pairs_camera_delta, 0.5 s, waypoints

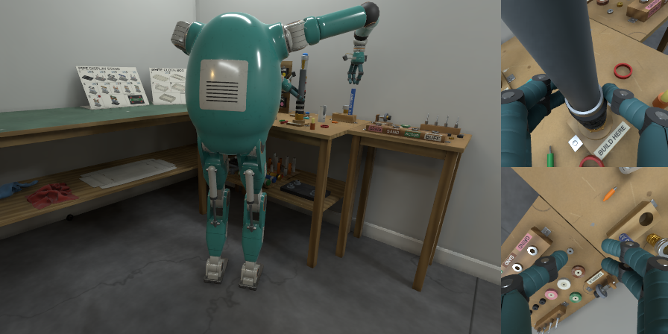R 563 -462 1584, -3 95 32, -14 -32 94, 36, tips 0 -27 145, 12 26 147, -12 26 147. L 272 -374 1586, 79 47 39, 11 52 -85, 35, tips 0 27 146, 12 -24 147, -12 -27 147. Base. Camera 1074, 3 -95 -32

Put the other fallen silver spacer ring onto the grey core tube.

R: position x=+0 y=+0 z=+0 grip=-1 thumb thumb_x=+0 thumb_y=+1 thumb_z=-1 index index_x=+0 index_y=+1 index_z=+0 middle middle_x=+0 middle_y=+0 middle_z=+0 | L: position x=+0 y=+2 z=+1 grip=+11 thumb thumb_x=+0 thumb_y=+6 thumb_z=+0 index index_x=+0 index_y=-6 index_z=+0 middle middle_x=+0 middle_y=-6 middle_z=+0 | base forward=+0 left=+0 turn_left=+0.0
